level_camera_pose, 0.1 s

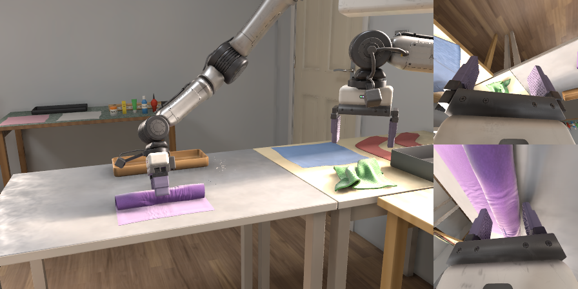R -164 379 973, 11 93 -36, -27 38 89, 59. L 292 182 744, 0 100 0, -90 0 43, 94. Base. Camera 409, -1 25 97, 100 2 0
R459595493511593464473538589059 L573546436500600500410500543094 B500500500

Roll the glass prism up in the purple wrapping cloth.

R459595493511593464473537589030
